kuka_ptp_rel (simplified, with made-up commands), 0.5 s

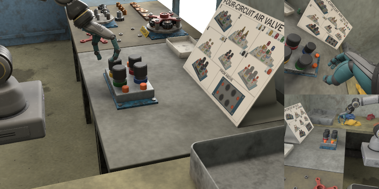R joints -4 -23 -13 128 -26 42 34, 392 -92 169, 0 0 -100, 87 -49 0, 30, tips 12 18 104, 20 60 106, 5 60 105. Torso joints 509. Base. Camera 253 -1029 562, 22 84 -49, 96 -27 -2

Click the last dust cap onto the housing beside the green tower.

PTP_REL {A1 0.11, A2 -1.14, A3 0.07, A4 0.36, A5 -0.02, A6 0.50, A7 -0.28}
